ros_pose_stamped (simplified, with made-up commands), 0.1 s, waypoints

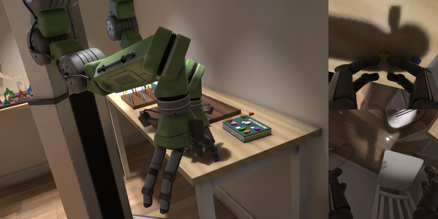R 415 -368 120, 0 0 -100, 29 96 0, 126, tips 19 -94 133, 18 94 134, -18 95 134, -18 -94 134. L 337 -34 -7, -5 -9 -99, 87 -49 0, 17, tips 19 17 130, 18 -16 130, -18 -16 130, -18 16 131. Base. Camera 593 -839 454, -36 87 -34, 93 33 -16
right_pose: {position: {x: 0.4152, y: -0.3681, z: 0.1197}, orientation: {x: -0.146, y: -0.989, z: -0.001, w: 0.002}}
right_gripper: {position: 0.1261}
right_thumb: {thumb_x: 0.0187, thumb_y: -0.0937, thumb_z: 0.1332}
right_index: {index_x: 0.0184, index_y: 0.0940, index_z: 0.1340}
right_middle: {middle_x: -0.0184, middle_y: 0.0946, middle_z: 0.1338}
right_ring: {ring_x: -0.0184, ring_y: -0.0938, ring_z: 0.1336}
left_pose: {position: {x: 0.3371, y: -0.0342, z: -0.0075}, orientation: {x: 0.863, y: 0.502, z: -0.043, w: 0.027}}
left_gripper: {position: 0.0169}
left_thumb: {thumb_x: 0.0186, thumb_y: 0.0169, thumb_z: 0.1302}
left_index: {index_x: 0.0184, index_y: -0.0160, index_z: 0.1305}
left_middle: {middle_x: -0.0184, middle_y: -0.0161, middle_z: 0.1304}
left_ring: {ring_x: -0.0184, ring_y: 0.0162, ring_z: 0.1308}
base: {forward: 0.0000, left: 0.0000, turn_left: 0.000}

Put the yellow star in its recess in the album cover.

right_pose: {position: {x: 0.4154, y: -0.3676, z: 0.1198}, orientation: {x: -0.146, y: -0.989, z: -0.001, w: 0.002}}
right_thumb: {thumb_x: 0.0187, thumb_y: -0.0936, thumb_z: 0.1332}
right_index: {index_x: 0.0184, index_y: 0.0936, index_z: 0.1336}
right_middle: {middle_x: -0.0184, middle_y: 0.0937, middle_z: 0.1337}
right_ring: {ring_x: -0.0184, ring_y: -0.0941, ring_z: 0.1335}
left_pose: {position: {x: 0.3380, y: -0.0349, z: -0.0123}, orientation: {x: 0.861, y: 0.506, z: -0.041, w: 0.029}}
left_gripper: {position: 0.0172}
left_thumb: {thumb_x: 0.0186, thumb_y: 0.0168, thumb_z: 0.1302}
left_index: {index_x: 0.0184, index_y: -0.0169, index_z: 0.1301}
left_middle: {middle_x: -0.0184, middle_y: -0.0161, middle_z: 0.1300}
left_ring: {ring_x: -0.0184, ring_y: 0.0170, ring_z: 0.1303}
base: {forward: -0.0002, left: -0.0001, turn_left: 0.000}
